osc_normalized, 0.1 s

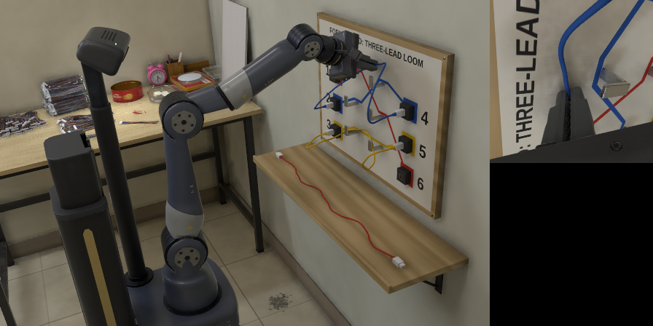R 611 -34 397, 89 8 -45, -37 -45 -81, 3. Base. Camera -173 -1193 844, 30 84 -45, 92 -38 -9

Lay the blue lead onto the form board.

[0.003, 0.030, -0.036, 0.001, -0.002, 0.057, 1.00, 0.000, 0.000, 0.000]
